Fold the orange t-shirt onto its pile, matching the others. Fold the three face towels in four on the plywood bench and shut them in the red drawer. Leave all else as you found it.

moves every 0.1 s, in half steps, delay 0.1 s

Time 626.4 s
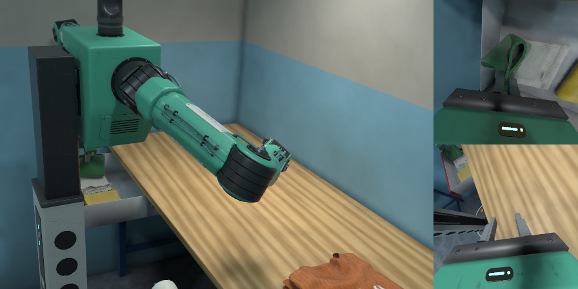C522 R535675596470577557595522521042e525608478 L371730750483593534543538418008e355591752

L512514474512500507500
L511516476512500507500
L510518478512500507500
L510520478512500507500
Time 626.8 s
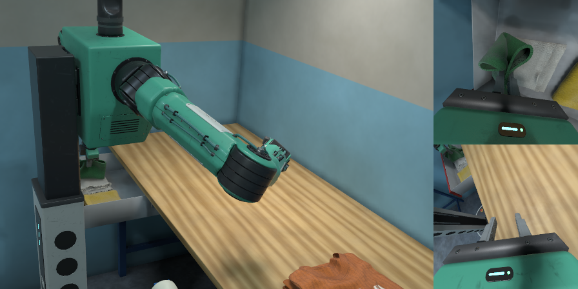C522 R535675596470577557595522521042e525608478 L374734745479589541541546422008e359600754

L508520477512500507500e531550505
L510520478512500507500
L510520481512500507500
L506520481514500508500
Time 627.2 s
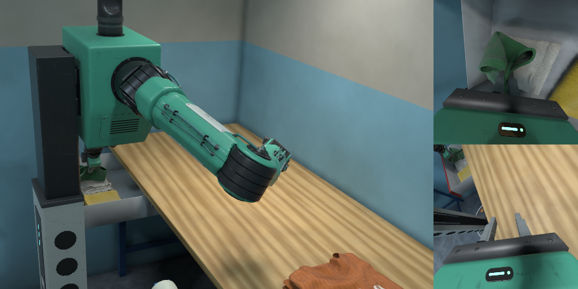C522 R535675596470577557595522521042e525608478 L376738741475584548539554426008e365611755

L507518483514500508500
L507518483514500508500
L507520483516500509500
L507520483516500509500
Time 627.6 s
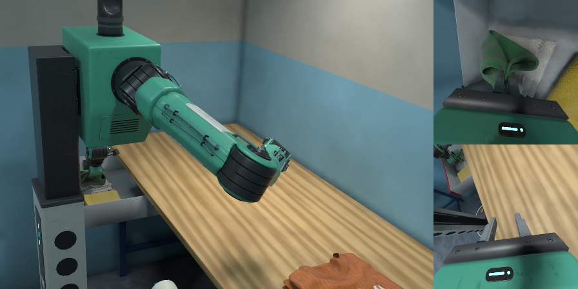C522 R535675596470577557595522521042e525608478 L378743737471578556536563431008e371622754

L506516485514500508500
L503510490
hold
L498498499502500501500
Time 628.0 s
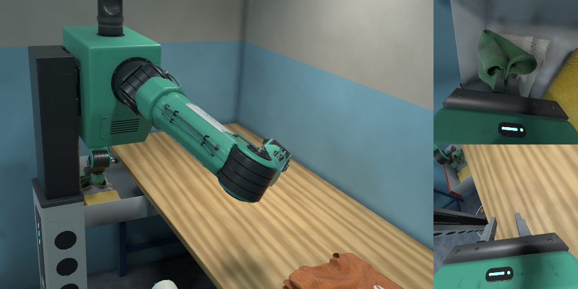C522 R535675596470577557595522521042e525608478 L379746735468572561534569436008e376631751

L497498501
hold
L500500500500500500510
L500498500502500501504
L499498497504500502512
L499500497504500502500
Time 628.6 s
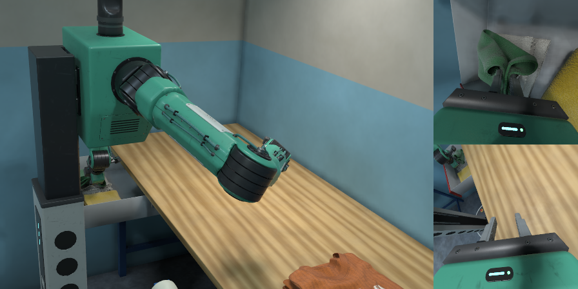C522 R535675596470577557595522521042e525608478 L379746735467572561533569436013e376631751

L499500497504500500512
L502500496504500500500
L501496494502500501500
L503488490498500499500
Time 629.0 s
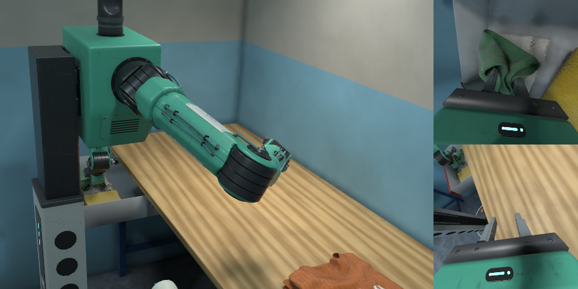C522 R535675596470577557595522521042e525608478 L380746734467570563533572438036e377633751

L508484486495500497500
L510482482495500497500
L508482481495500497500
L507482483495500497500
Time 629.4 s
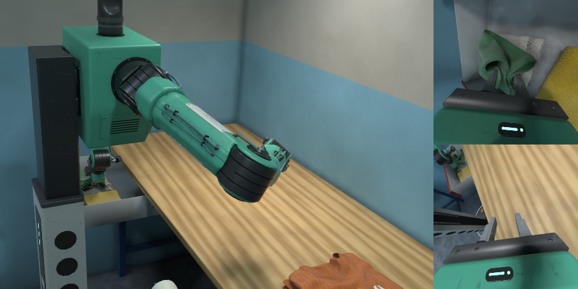C522 R535675596470577557595522521042e525608478 L381743731468572561534569436036e376632751

L506480485493500496500
L506476485489500494500
L505474487486500492500
L505472487484500491500
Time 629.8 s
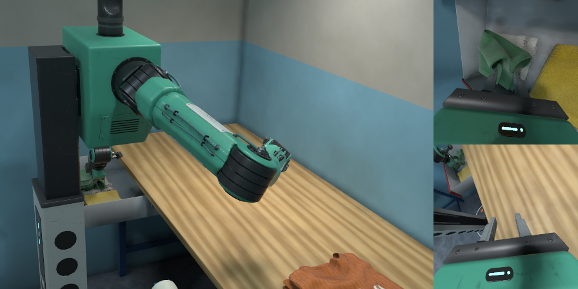C522 R535675596470577557595522521042e525608478 L383739728470576557536565433036e374628752

L505472487482500490500
L505472487482500490500
L506468489482500490500
L503462495478504490500
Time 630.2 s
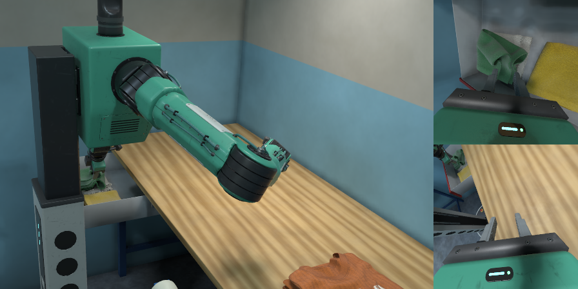C522 R535675596470577557595522521042e525608478 L384733725475585547540553425036e369618754

L499458502474506488503
L498454504474508488500
L499454502474508488500
L499454502473508490500
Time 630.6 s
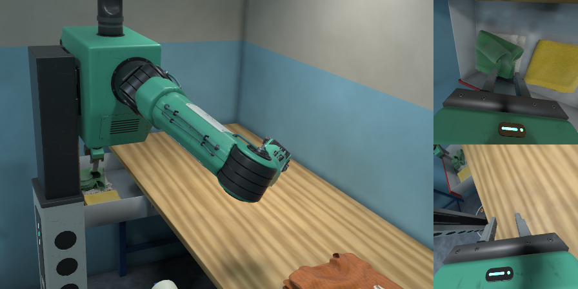C522 R535675596470577557595522521042e525608478 L385724725483593532540536416039e360601754

L499462502478506490500
L499478502
hold
hold
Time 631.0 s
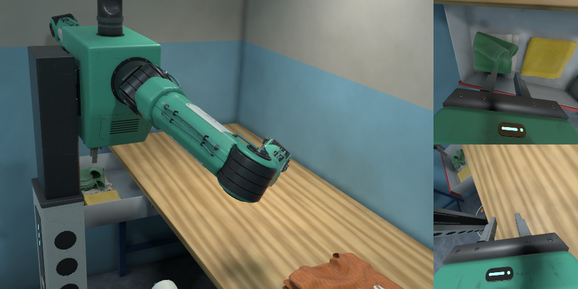C522 R535675596470577557595522521042e525608478 L385717726490598519538521410039e353586751

L498500499500500500500
hold
L499502497502504501500
L503508495506516506500
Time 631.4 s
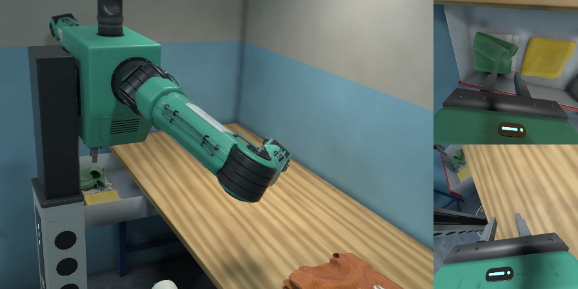C522 R535675596470577557595522521042e525608478 L385717726490598519538521410039e353586751

L504512493510528510497
L507514492511532513500
L507514492513532514497
L505514491512532511500
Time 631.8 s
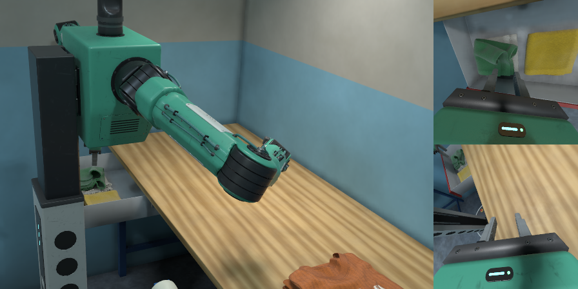C522 R535675596470577557595522521042e525608478 L386720724487595527517529406033e356593753

L505514491512532511500
L505514491512530511500
L505516491511530513495e530548507
L505516491513532514500
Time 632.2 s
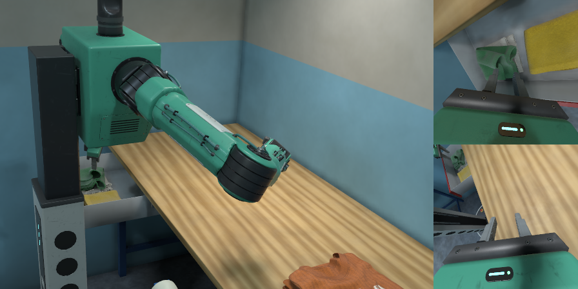C522 R535675596470577557595522521042e525608478 L387723723487591539493538408028e361603754

L508514493514532512500
L505514491512530511500
L505516491511530513500
L504518493511528517500
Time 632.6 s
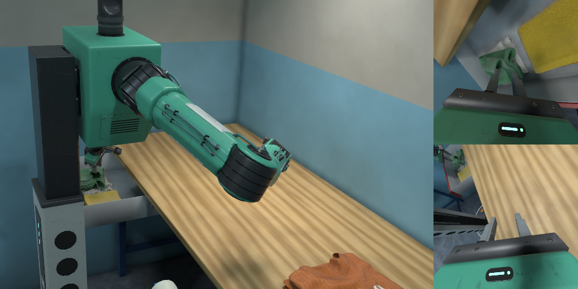C522 R535675596470577557595522521042e525608478 L389726721489586550468544416028e367613755

L506520494511526522497
L507520495510526524500
L507522495510526524500
L506522494510524524500
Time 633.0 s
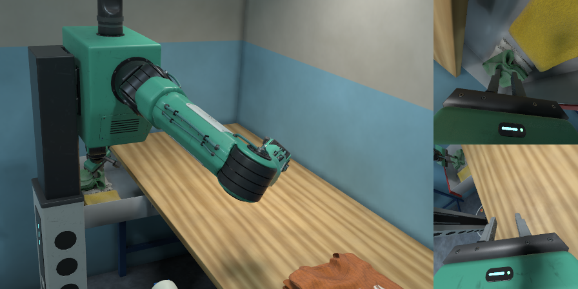C522 R535675596470577557595522521042e525608478 L391731720487580559445543429025e373624754

L506522494511524522500
L506522494511526522500
L506520494510526524500e542546486
L507520495512524525500
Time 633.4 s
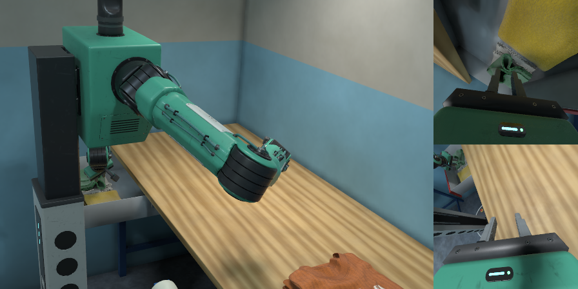C522 R535675596470577557595522521042e525608478 L392736719486573567426537444025e381635751

L507518495510520519500
L502510496506512510500
L498502499501504503500
hold
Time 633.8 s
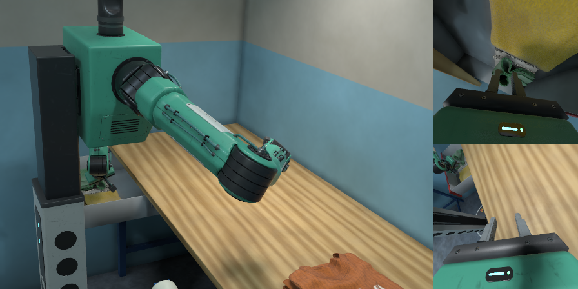C522 R535675596470577557595522521042e525608478 L393739718486567573416531456025e387643748

hold
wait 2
L498500499
L497502501
hold
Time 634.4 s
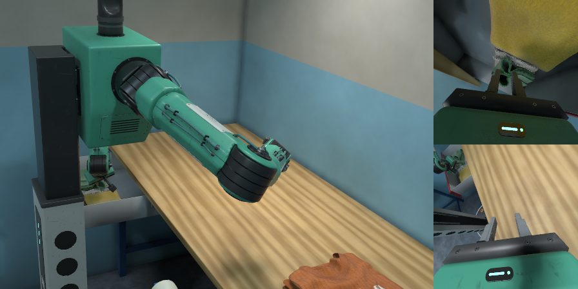C522 R535675596470577557595522521042e525608478 L393739718486567573416531455025e387642748

hold
hold
L501506507
L503514515
L504518518
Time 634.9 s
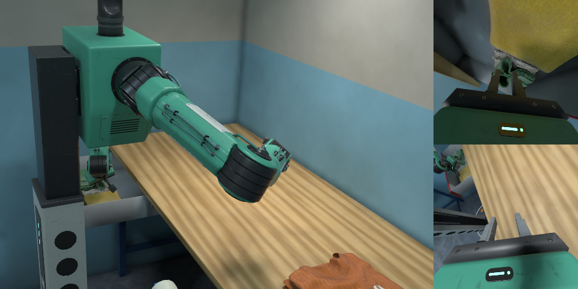C522 R535675596470577557595522521042e525608478 L394740720486567573416531455025e387642748

L504518518
L504518518
L504518518
L501516514
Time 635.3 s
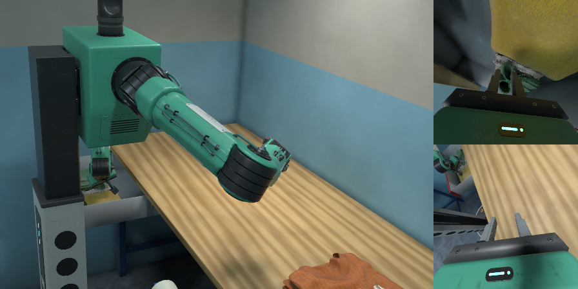C522 R535675596470577557595522521042e525608478 L395744724486567573416531455025e388642748

L498512512
L496510512
L496510512
L495512513
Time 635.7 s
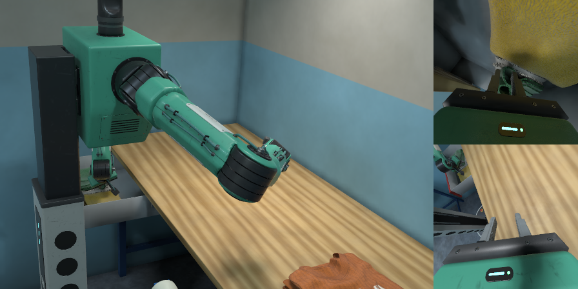C522 R535675596470577557595522521042e525608478 L395747727486567573416531455025e388642748

L496512512
L496510512
L496510512
L495512513
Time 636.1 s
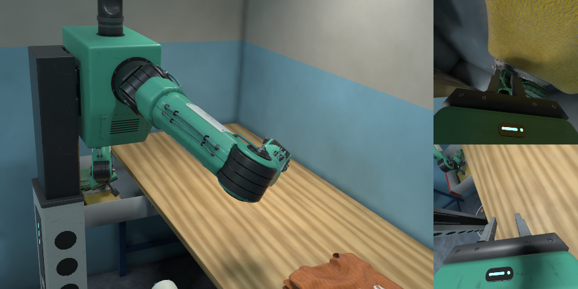C522 R535675596470577557595522521042e525608478 L394750729486567573416531455025e388643748

L496510512
L498506508
hold
hold
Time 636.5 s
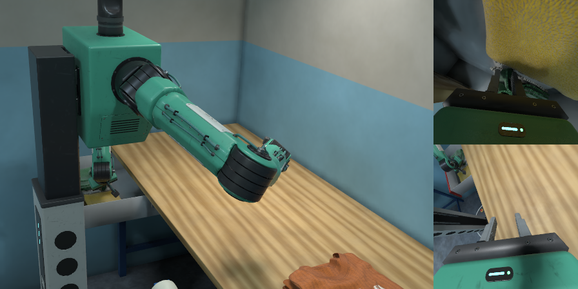C522 R535675596470577557595522521042e525608478 L394752732486567573416531455025e388643748

hold
L498498499500500500492
L498498499500500500485
L498496499
L498496499500500500497
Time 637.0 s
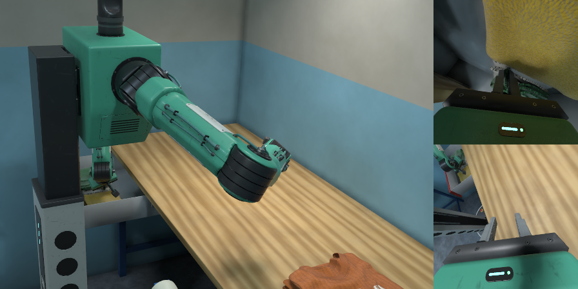C522 R535675596470577557595522521042e525608478 L394751731486567573416531455010e387642748

hold
hold
L500500500500500500495
hold
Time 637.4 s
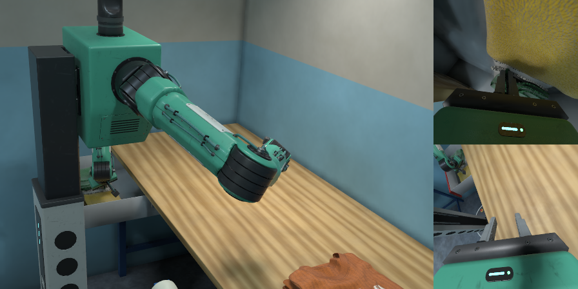C522 R535675596470577557595522521042e525608478 L394751731486567573416531455003e387642748

hold
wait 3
L501494503
L504488505e505490507
L505486507
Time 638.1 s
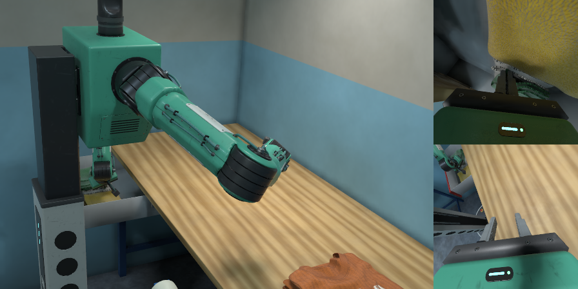C522 R535675596470577557595522521042e525608478 L394750732486567573416530455003e387642748

L505488507
L506492506
L510496507
L510498510
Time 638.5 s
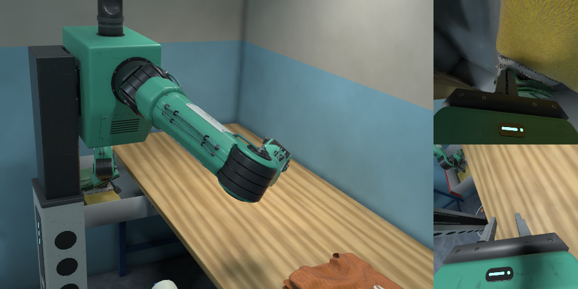C522 R535675596470577557595522521042e525608478 L395748733486567573416530455003e388640750

L508498511
L509498509
L509496509
L508496511
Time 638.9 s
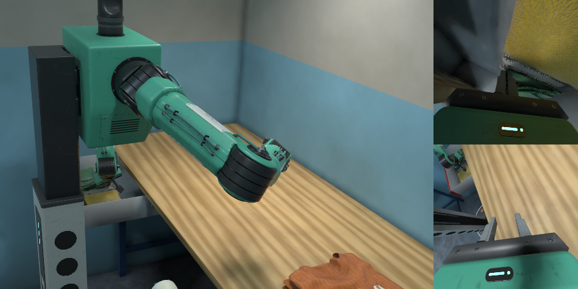C522 R535675596470577557595522521042e525608478 L398748735486567573416531455003e388639750

L506498510
hold
hold
hold
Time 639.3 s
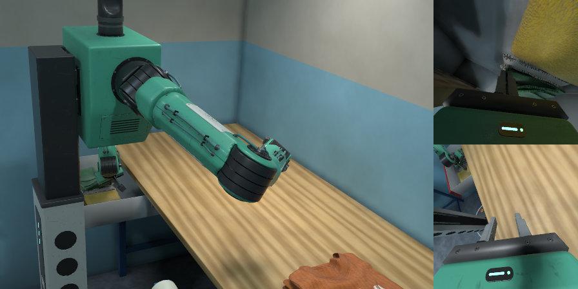C522 R535675596470577557595522521042e525608478 L399748737486567573416530455003e388638751

L498500499501500498510
L496500498500500500511
L496502498500500500500
L497500496
L502498492
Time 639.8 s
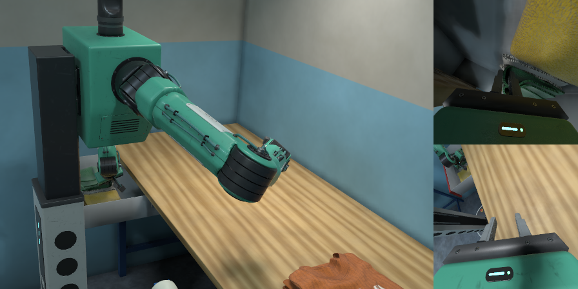C522 R535675596470577557595522521042e525608478 L399748737486567573416531455014e388638751

L505494487
L507492483
L508490481
L507490483
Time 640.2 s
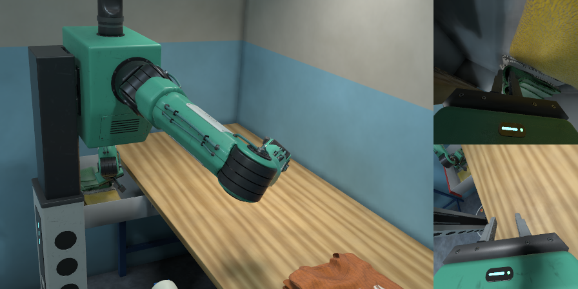C522 R535675596470577557595522521042e525608478 L400747735486567573416531455014e389639751

L505490482500500500504
L501480478
L495470475500500500503e503494504
L494464474
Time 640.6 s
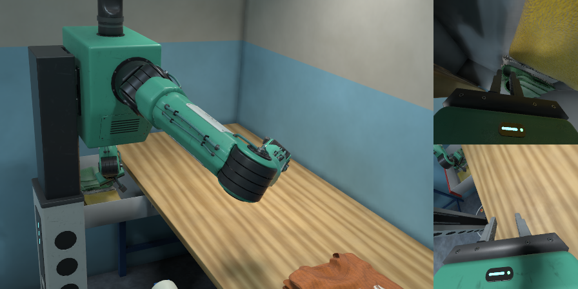C522 R535675596470577557595522521042e525608478 L401745731486567573416531455018e389639750

L494462474500500500503
L492462473
L493466476
L494478485
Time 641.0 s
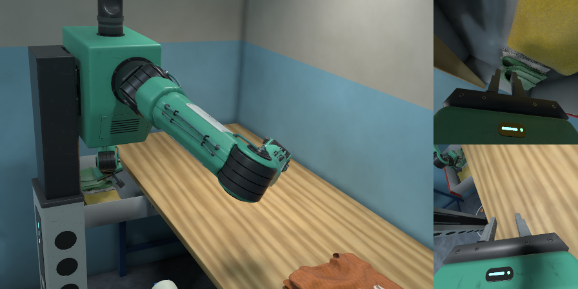C522 R535675596470577557595522521042e525607478 L400737725486568572416530455024e388638751

L498492495
hold
hold
L489500512494502499510
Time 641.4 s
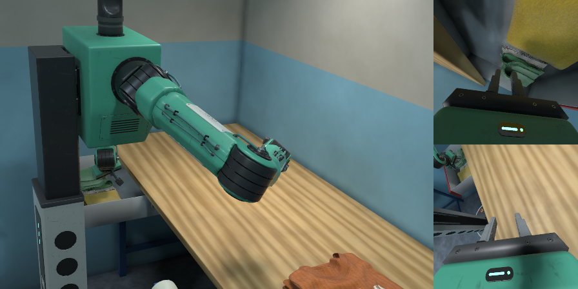C522 R535675596470577557595522521042e525607478 L400734723486567572416531455024e387637751

L478500524487504500519
L474498531483504502500
L475498530483504502509
L475500530481504501500
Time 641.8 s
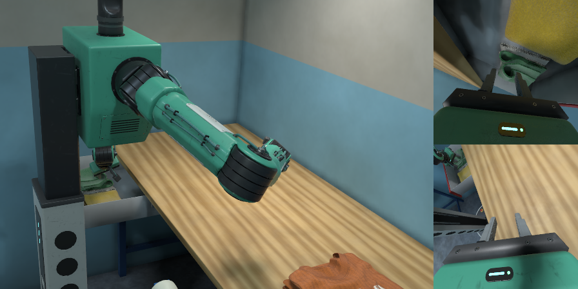C522 R535675596470577557595522521042e525607478 L396734727487573567415527455043e382630754

L475500530482504499510
L475498530484502500500
L478500529484502500500
L485508524488502501500e473472499
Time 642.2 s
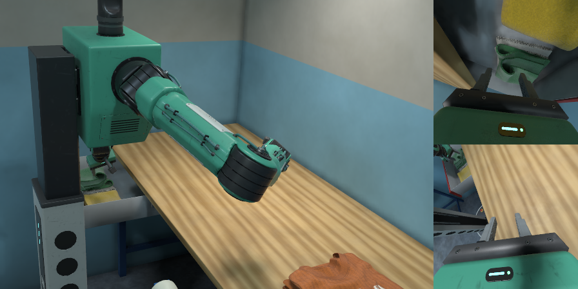C522 R535675596470577557595522521042e525607478 L391734734488581558414520454062e374618756

L490516518
L495520513
L498520512
L495520513
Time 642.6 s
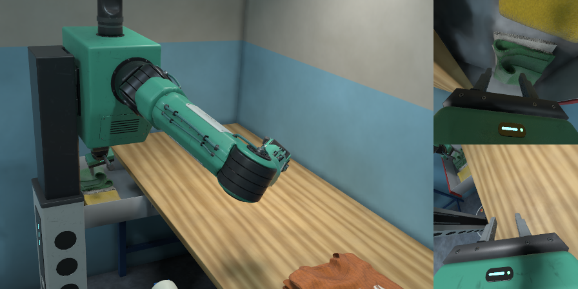C522 R535675596470577557595522521042e525608478 L389737738488584553413517454062e371615756

L495520513
L495520513
L496520512
L496520512
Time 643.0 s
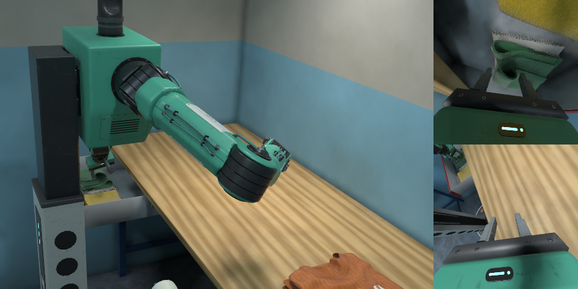C522 R535675596470577557595522521042e525608478 L388742741488584554413517454062e372617756

L496518512
L497510505
L499504502
hold
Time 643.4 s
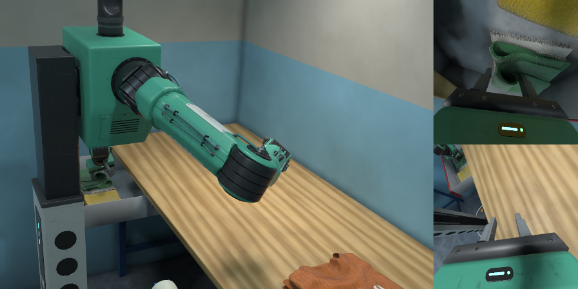C522 R535675596470577557595522521042e525608478 L388746743488584553413517454062e374619756

hold
L500500500498500504494
L500502500495500509488
L499504502494500511500
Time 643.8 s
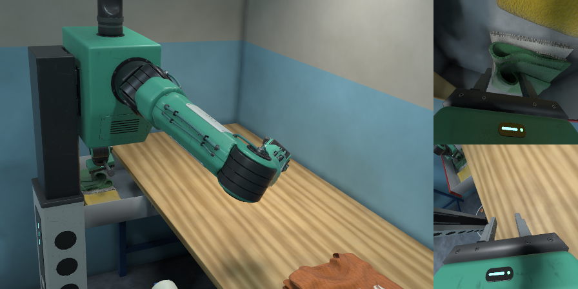C522 R535675596470577557595522521042e525608478 L388746744487584553413516454059e374619756

L501504503495500509494
L502502501497500505500
L502500501499500502493
hold
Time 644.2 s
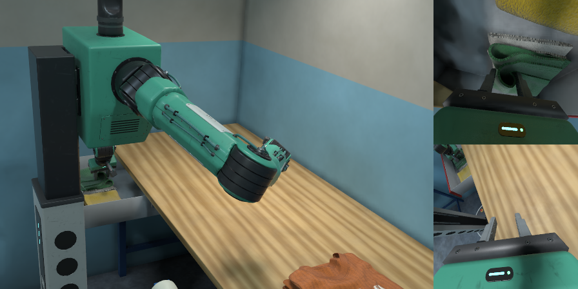C522 R535675596470577557595522521042e525608478 L388747744482585550412509453044e375619756

L502498501500500500494
hold
L502500501500500500494
L502500501
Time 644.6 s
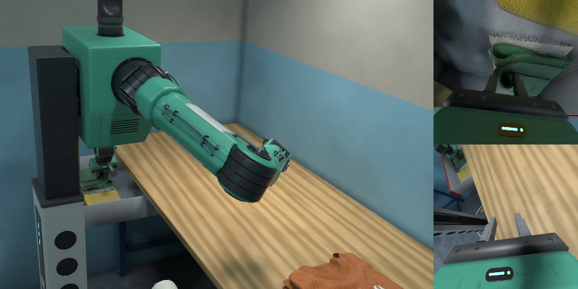C522 R535675596470577557595522521042e525608478 L389747744481585550412508453031e375619756

hold
hold
L501498498500500500494
hold
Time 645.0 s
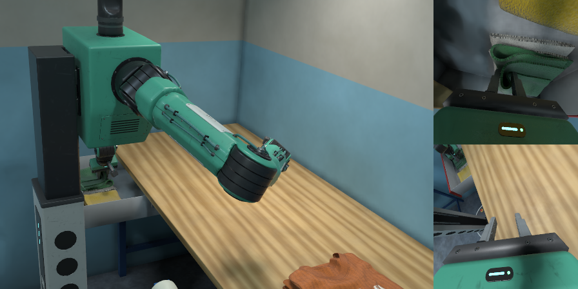C522 R535675596470577557595522521042e525608478 L389747745481585550412508453025e375619756

L500500500
hold
hold
L498498499501500498494
L500498500
